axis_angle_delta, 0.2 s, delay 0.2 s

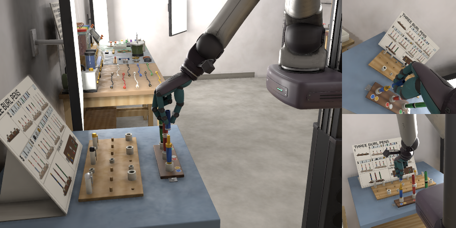R 492 123 170, 5 0 -100, 100 8 5, 5, tips 16 35 124, 24 53 126, 7 58 125, -10 43 56, -22 42 51. Base. Camera 542 1093 514, -6 -95 -32, -100 7 -1

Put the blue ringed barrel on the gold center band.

position: -0.1 0.2 -1.8; rotation: 0.99 -0.11 0.01 0.8; gripper: 0.0; thumb: 0.1 1.6 -0.6; index: -0.2 -0.7 -0.3; middle: -0.1 -1.1 -0.5; ring: 0.0 0.0 0.0; little: 0.1 -0.1 0.1
base: 0.0 0.0 0.0
